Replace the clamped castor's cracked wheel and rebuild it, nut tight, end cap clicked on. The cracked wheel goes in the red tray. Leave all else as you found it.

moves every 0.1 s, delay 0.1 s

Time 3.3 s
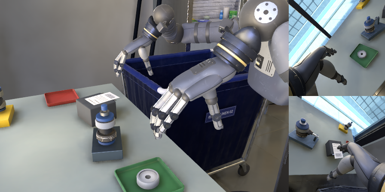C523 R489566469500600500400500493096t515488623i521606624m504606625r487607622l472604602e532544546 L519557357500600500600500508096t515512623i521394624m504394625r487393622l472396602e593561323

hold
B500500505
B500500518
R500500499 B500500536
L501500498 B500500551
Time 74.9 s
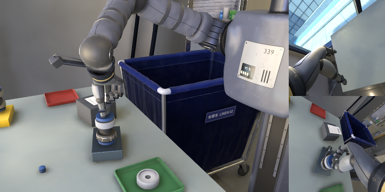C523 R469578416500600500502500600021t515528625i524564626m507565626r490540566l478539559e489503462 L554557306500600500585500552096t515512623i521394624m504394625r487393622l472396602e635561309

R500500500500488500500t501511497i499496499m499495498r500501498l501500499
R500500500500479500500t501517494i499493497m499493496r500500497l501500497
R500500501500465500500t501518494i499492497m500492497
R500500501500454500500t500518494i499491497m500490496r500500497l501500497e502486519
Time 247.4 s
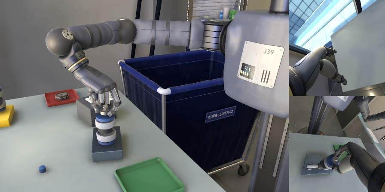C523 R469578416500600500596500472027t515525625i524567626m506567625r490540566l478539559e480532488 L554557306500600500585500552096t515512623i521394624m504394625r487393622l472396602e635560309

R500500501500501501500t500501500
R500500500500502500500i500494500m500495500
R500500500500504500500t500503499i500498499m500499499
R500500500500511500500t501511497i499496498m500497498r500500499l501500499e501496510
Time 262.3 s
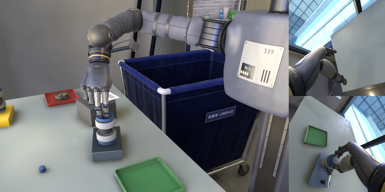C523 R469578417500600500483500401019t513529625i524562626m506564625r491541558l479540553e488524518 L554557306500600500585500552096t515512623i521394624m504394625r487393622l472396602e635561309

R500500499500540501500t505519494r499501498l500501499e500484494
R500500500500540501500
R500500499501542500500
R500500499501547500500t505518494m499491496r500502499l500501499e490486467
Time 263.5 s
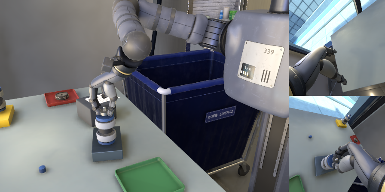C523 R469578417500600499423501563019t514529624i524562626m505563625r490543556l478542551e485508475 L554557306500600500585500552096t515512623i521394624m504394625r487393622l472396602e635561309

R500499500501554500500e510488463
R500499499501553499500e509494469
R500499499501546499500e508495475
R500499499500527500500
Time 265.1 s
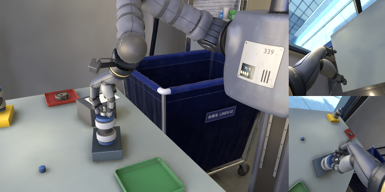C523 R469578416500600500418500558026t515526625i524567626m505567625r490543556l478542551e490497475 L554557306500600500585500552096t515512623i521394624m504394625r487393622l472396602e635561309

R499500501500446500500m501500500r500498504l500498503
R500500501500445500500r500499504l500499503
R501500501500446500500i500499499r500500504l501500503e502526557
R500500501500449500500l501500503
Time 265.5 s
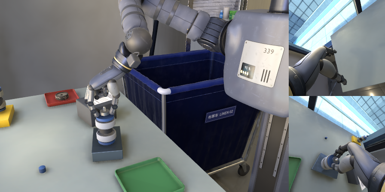C523 R469578416500600500404500471027t515526625i524568626m506567625r490541561l478540555e488505503 L554557306500600500585500552096t515512623i521394624m504394625r487393622l472396602e635561309

R498500501500452500500r500500502l500500503
R499500500499457499500r500500502l500500502
R499500500499462499500e504509517
R499500500499464500500r500500502l501500501
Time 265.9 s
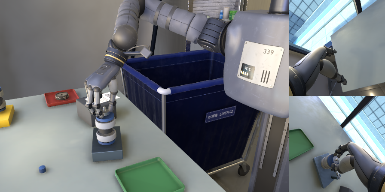C523 R469578416500600500443500418027t515526625i524567625m506568625r490541564l478540558e490512515 L554557306500600500585500552096t515512623i521394624m504394625r487393622l472396602e635561309

R499500499500464500500e497521508
R499500500500464500500r500499501l500499501e493532503
R499501500500463500500r500499501l500499501e491535497
R500500500500459500500e489535488
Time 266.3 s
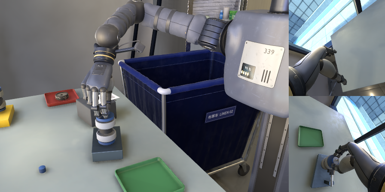C523 R469578416500600500492500400027t515525625i524567625m506568625r490541566l478539559e488523517 L554557306500600500585500552096t515512623i521394624m504394625r487393622l472396602e635561309

R500500500500453500500e487533478
R500500500500448500500
R500500499500446500500
R500500499500455500500
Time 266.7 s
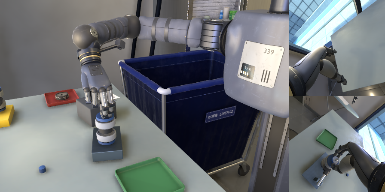C523 R469578417500600500558500418027t515525625i524567625m506568625r490540566l478539559e482533504 L554557306500600500585500552096t515512623i521394624m504394625r487393622l472396602e635561309

R500500499500476500500
hold
R501499501
Rt500502499
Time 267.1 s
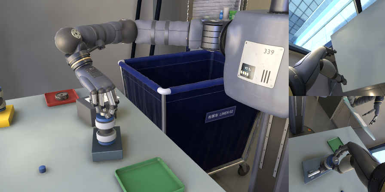C523 R469578416500600500580499440027t515525625i524567625m506568625r490540566l478539559e481534498 L554557306500600500585500552096t515512623i521394624m504394625r487393622l472396602e635561309

R500500500i500496500m500495500
Rt500502500
R500500500500501500500t500501500i500496500m500495500
R500500500500503500500i500495500m500495500
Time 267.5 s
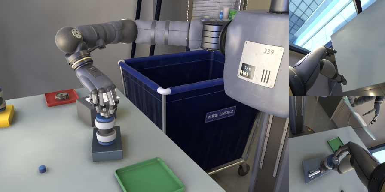C523 R469578416500600500580500440023t515525625i524564625m506563625r490540566l478539559e481534498 L554557306500600500585500552096t515512623i521394624m504394625r487393622l472396602e635561309

R500500500500508500500m500499500
R500500501500516500500t501505499i499499500m500498499e504495516
R500500501500527500500t501513497i499498498m500496497r500500498l501500498
R499500501500540500500t502515497i499496498m500494497r500500497
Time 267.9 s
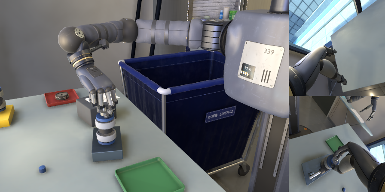C523 R469578416500600500572500430022t515525625i524562626m506563626r490540566l478539559e482533502 L554557306500600500585500552096t515512623i521394624m504394625r487393622l472396602e635561309

R500500500500548500500t501513497m500493497r500500497l501500497
R500500500500548500500i499494498r500500497e512488529
R501500500500545500500t501512497m499492497r500500497l501500497
R501500500500543500500t502514496i498493498m499491496r500500497
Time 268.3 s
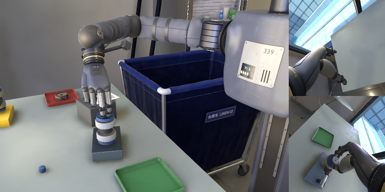C523 R469578417500600501508501400020t514528624i524562625m507563625r490540562l479539556e487528517 L554557306500600500585500552096t515512623i521394624m504394625r487393622l472396602e635561309

R500500500499542500500t502515495m499490496r500500497l500500498
R500500500500542500500t503516495r500500497l500500498
R500499500500543500500
R500499500500545500500r500501498l500501498
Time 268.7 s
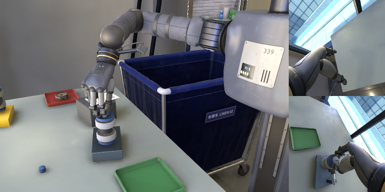C523 R469578417500600500450500414019t514528624i524562625m506563625r491540559l479539553e488525517 L554557306500600500585500552096t515512623i521394624m504394625r487393622l472396602e635561309

R501500500500548500500
R501499500501552500500
R500499499501553500500i499492498r499501499l500501499
R500499499501554500500e489490447
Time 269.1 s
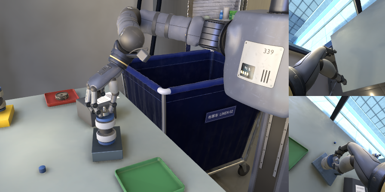C523 R469578417501600499405500468019t514528624i524562625m506563625r491541557l479540552e483523503 L554557306500600500585500552096t515512623i521394624m504394625r487393622l472396602e635561309

R501499500501554500500
R501499499502554500500i499493498r500502499l500501500e497484445
R501500499502554500500e504470447
R501499499501554500500e511462449
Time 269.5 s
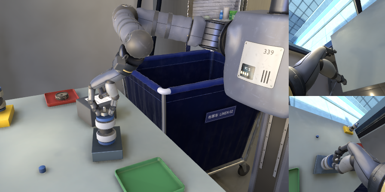C523 R469579417500600499410501543019t514528624i524562625m506563625r490542556l478541551e482515482 L554557306500600500585500552096t515512623i521394624m504394625r487393622l472396602e635561309

R501499500501554500500e514466454
R501499500501554499500e514475460
R500499499501554499500e512485465
R500499499500550499500e510491472
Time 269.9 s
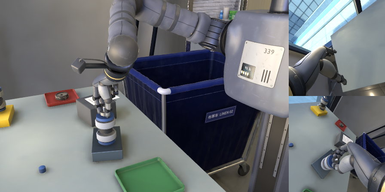C523 R469579417500600500467500594019t514528624i524562625m506563625r490543556l478542551e487505465 L554557306500600500585500552096t515512623i521394624m504394625r487393622l472396602e635560309

R500498499500532500500
hold
Rt505515496i498493497
hold
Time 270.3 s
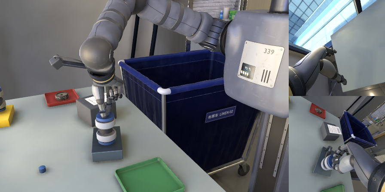C523 R469579417499600500504500600019t513528624i524562625m506563625r490543556l478542551e489504461 L554557306500600500585500552096t515512623i521394624m504394625r487393622l472396602e635560309

Rt503512497i499495498m500492497
R500499499500496499500t500504499i500498500m500497499
R500499499500489499500t499499500i501500500m500501500
R500499499500473499500t499498500i500502500m500502500e503490507
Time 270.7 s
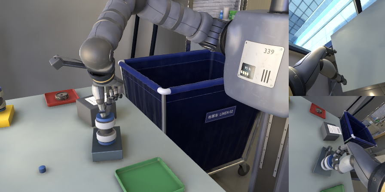C523 R469579417500600500502500600020t514528624i524562625m506563626r490543556l478542551e489504462 L554557306500600500585500552096t515512623i521394624m504394625r487393622l472396602e635560309

R500499499500458500500t499498500i500502500m500502500
R501499500500450500500
R501499500500448499500i500501500e501487527
R501500501500448499500t500501500
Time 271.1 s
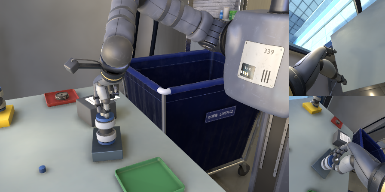C523 R469578416500600500443500582025t513526624i524565625m506566626r490543556l478542551e490498470 L554557306500600500585500552096t515512623i521394624m504394625r487393622l472396602e635561309

R501500501500449500500e495502541
R500500500500449500500i500502500m500501500r500498502l500499502
R499501500500449500500
R500500500500449500500t501500500r500499503l501498502
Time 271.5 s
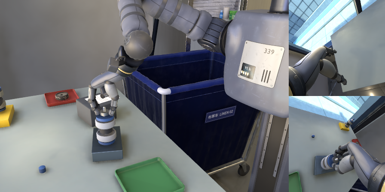C523 R469578416500600500404500529025t513526624i524566625m506566626r490542556l478541551e488499483 L554557306500600500585500552096t515512623i521394624m504394625r487393622l472396602e635561309

R501500500500449500500l500500502e499523556
R500500501499448499500l500500501
R499501501499449499500r500500501l500500501
R499500501499455500500r500500502l501500501e507515532
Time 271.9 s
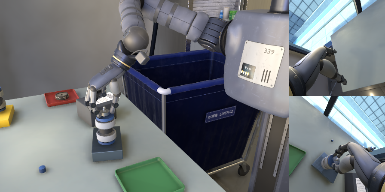C523 R469578416500600500415501447026t514526624i524567625m506567626r490541559l478540554e489509510 L554557306500600500585500552096t515512623i521394624m504394625r487393622l472396602e635560309

R499500500500460500500l501500502
R499500499500463500500m501501500r500500502
R499500499499464500500r500500502l500500502e499518510
R499500500499464500500e496528508
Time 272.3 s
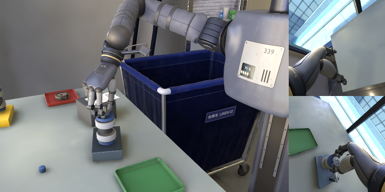C523 R469578416500600500459500409027t515525624i524567625m506568626r490541562l479540556e490514517 L554557306500600500585500552096t515512623i521394624m504394625r487393622l472396602e635560309

R499500501500463500500r500499501l500499501e492536500
R500500501501459500500e489539491
R500500500500459500500t500501500e489533485
R500500499499473500500
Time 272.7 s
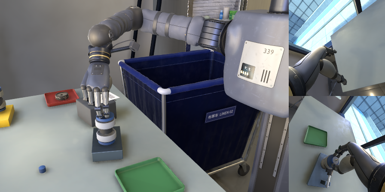C523 R469578417500600501506501400027t515526624i524567625m507568626r490541563l478539557e487526516 L554557306500600500585500552096t515512623i521394624m504394625r487393622l472396602e635560309

R500500499499489500500
hold
hold
Rt501500500i499496500m500495500r500500503l501500502
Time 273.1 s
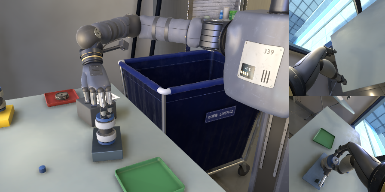C523 R469578416500600499530499405027t514525624i524567625m507568626r490540563l478539557e485531513 L554557306500600500585500552096t515512623i521394624m504394625r487393622l472396602e635561309

R500500500501501500500i499495500m500494500
Rm500494500
Ri500495500m500494500l500500501
R501500500500501500500t500502500i500499500m500499499
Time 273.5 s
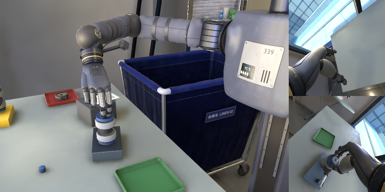C523 R469578416500600500530500405023t515525624i524563625m507563626r490540566l479539559e485530513 L554557306500600500585500552096t515512623i521394624m504394625r487393622l472396602e635561309

Rt501513497i499495498m499494497r500500499l500500499
R500500501500502500500t503525492i498490496m499490494r500500497l500500497
R500500501500505500500t504532488i498486494m499486493l501500497
R500499500500516500500t504530489i498486495r500500497l501501497
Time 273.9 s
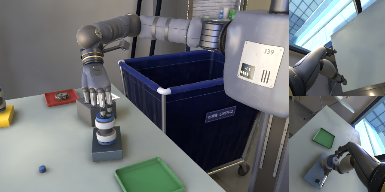C523 R469578416500600500527500404019t514527624i523562625m506561625r490540564l479539558e485530513 L554557306500600500585500552096t515512623i521394624m504394625r487393622l472396602e635561309

R501499500500526500500i498485495m499486494r500500497
R501499500499526501500r500500497l500500498
R501499500499520501500t506529489m500486494r500500497l500500498
R501499500500511500500
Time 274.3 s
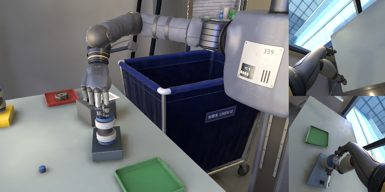C523 R469578416500600500495500400018t513528624i524561625m505561625r490540561l479540555e488528518 L554557306500600500585500552096t515512623i521394624m504394625r487393622l472396602e635561309

Rr500501497l500501498
hold
R501499500500500500500
R501499500500502500500r499501498l500501498
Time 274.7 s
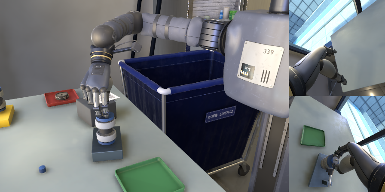C523 R469578416500600500489500401018t513528624i525561625m506561625r490541558l479541552e488528518 L554557306500600500585500552096t515512623i521394624m504394625r487393622l472396602e635561309

R501499500500514500500
R501499500501526500500
R501499500500528500500
R501499500500524500500e500491498
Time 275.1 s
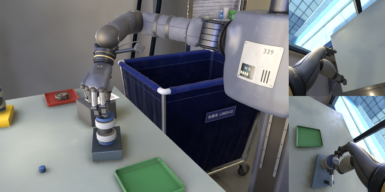C523 R469578416500600500465500406018t514528624i525561625m506561625r490542556l478542551e488527519 L554557306500600500585500552096t515512623i521394624m504394625r487393622l472396602e635561309

R501499500500514500500
Rt507529489i496485494r500501500
R501499499500501500500
hold
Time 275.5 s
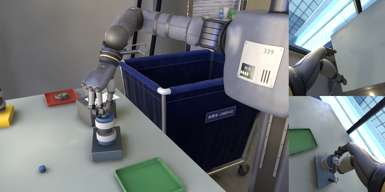C523 R469578416500600499450500414018t514528624i524561625m506561625r490542556l478542551e488525518 L554557306500600500585500552096t515512623i521394624m504394625r487393622l472396602e635561309

hold
R502499500501514500500
R502499500501527500500
R502499499500529500500
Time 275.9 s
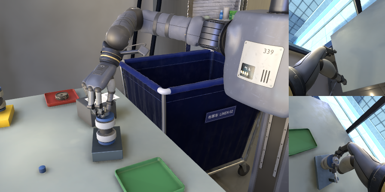C523 R469578417500600500438500421018t515528624i523562625m506560625r490543556l478542551e487524516 L554557306500600500585500552096t515512623i521394624m504394625r487393622l472396602e635561309

R502499499500524501500
R502499499500514501500
hold
hold
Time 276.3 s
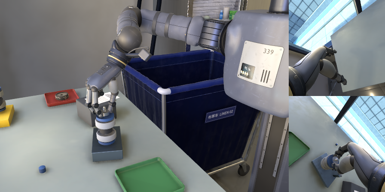C523 R469578417499600499419499441018t515528624i523562625m506560625r490543556l478542551e486523513 L554557306500600500585500552096t515512623i521394624m504394625r487393622l472396602e635561309

R501499499501514499500
R501499499501528499500e493491476
R502499499501530500500
R502499499500524501500
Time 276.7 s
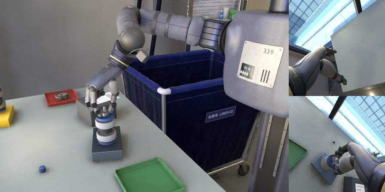C523 R469578417500600500407500463018t515528624i523562625m506561625r490543556l478542551e484521505 L554557306500600500585500552096t515512623i521394624m504394625r487393622l472396602e635561309

R501499499500514500500
hold
hold
hold
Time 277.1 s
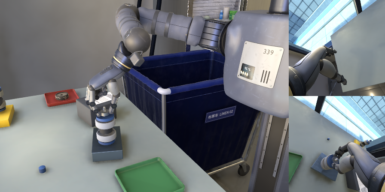C523 R469578417500600499402500480018t514528624i523562625m506561625r490543556l478542551e483521502 L554557306500600500585500552096t515512623i521394624m504394625r487393622l472396602e635561309

R501499499501514500500
R501499499500527500500
R501499498500529500500
R501499498500524500500e497495475
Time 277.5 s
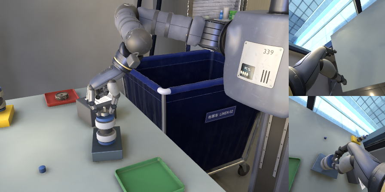C523 R469578417500600500400500498018t514528624i523562625m506561625r490543556l478542551e482520497 L554557306500600500585500552096t515512623i521394624m504394625r487393622l472396602e635561309

R501499499501515500500
hold
hold
hold
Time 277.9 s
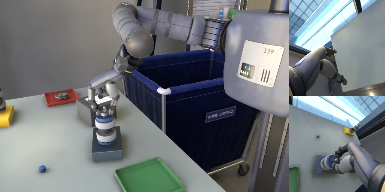C523 R469578417500600500402500521018t514528624i523562625m506561625r490543556l478542551e481519490 L554557306500600500585500552096t515512623i521394624m504394625r487393622l472396602e635560309

R501499499500514500500
R501499498500527500500e501489474
R501499498500529499500e505477471
R501499498500524500500e506477476
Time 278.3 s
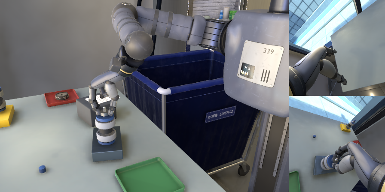C523 R469579417500600500408500539018t514528624i523562625m506561625r490543556l478542551e481518485 L554557306500600500585500552096t515512623i521394624m504394625r487393622l472396602e635560309

R501499499500515500500
hold
hold
R501499499500510499500e504489490
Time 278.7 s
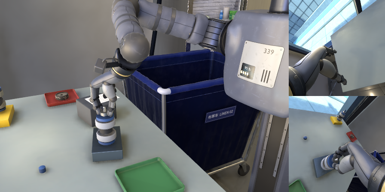C523 R469578417499600500419500559019t512528624i523562625m506562626r490543556l478542551e483512479 L554557306500600500585500552096t515512623i521394624m504394625r487393622l472396602e635561309

R501499499500518499500e507482482
R500499499500520500500e508482481
R500498499500516500500t509529490m499484493
R501499499500510500500
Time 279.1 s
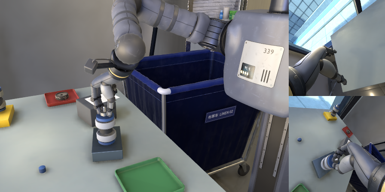C523 R469579417500600500432500574019t512528624i523561625m506562626r490543556l478542551e485507474 L554557306500600500585500552096t515512623i521394624m504394625r487393622l472396602e635560309

R501499499t510529489m499483492
hold
hold
R500499499500509500500e502498494
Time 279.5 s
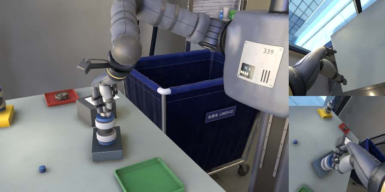C523 R469578417500600500439500579019t514528624i523562625m507562626r490543556l478542551e485506472 L554557306500600500585500552096t515512623i521394624m504394625r487393622l472396602e635561309

R500499499500518500500e505493487
R501499499500520499500
R502499500500516499500t503527489
R502499500500510500500
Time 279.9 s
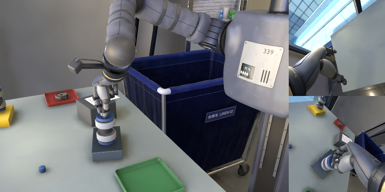C523 R469578416500600500455500589017t518530624i523560625m507563626r490543556l478542551e487505468 L554557306500600500585500552096t515512623i521394624m504394625r487393622l472396602e635561309

R502499500500504500500t502527490
hold
hold
hold
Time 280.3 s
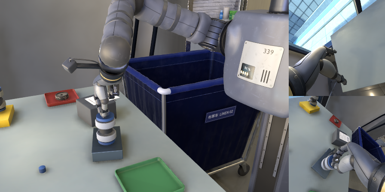C523 R469578417500600500463500593017t519529624i523560625m507563626r490543556l478542551e487506467 L554557306500600500585500552096t515512623i521394624m504394625r487393622l472396602e635561309

R502499499500499500500t500514496i499493498m499491496
R502499499500497500500t500500499i500500501m500499500
R502499499500493499500t500499500i500501500m500501500
R502499500500488499500t500497500i500502499m500502500e501494505
R501500500500473500500t500497500i500503499m500503499
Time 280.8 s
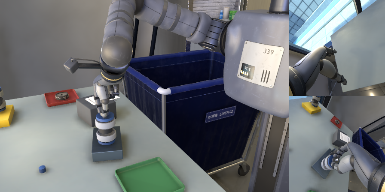C523 R469578416500600500457500590021t519528624i523563626m506565626r490543556l478542551e487505468 L554557306500600500585500552096t515512623i521394624m504394625r487393622l472396602e635560309

R500500500500458500500t500497500
R501500501500451499500t500499500i499501500e500492533
R500499501500450500500
R500500501500450500500
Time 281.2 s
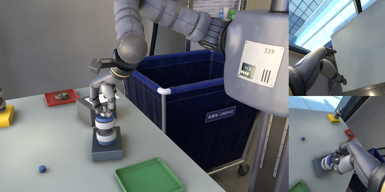C523 R469578416500600500418500558026t519525624i523566625m506567626r490543556l478542551e487502477 L554557306500600500585500552096t515512623i521394624m504394625r487393622l472396602e635560309

R500500500500450500500t499501500m500501500r500499502l500499501e501505548
R500500500500450500500t498501500i501501500r500497503l501497503e504506549
R501500501500450499500t497500501r500498506l501498505
R501500501500450499500e506516548
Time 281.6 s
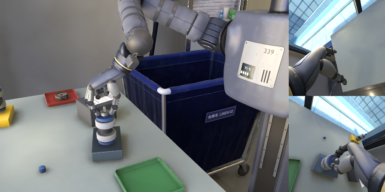C523 R469578416500600501402500478026t517526624i523566625m506568626r490540558l478539553e488505501 L554557306500600500585500552096t515512623i521394624m504394625r487393622l472396602e635561309

R500500501499450500500r500500503l500500503
R499500500499455500500i500501500r500500502e507512531
R499501500499460499500m500499500r500500502l500500502
R499500500500463499500r500500502
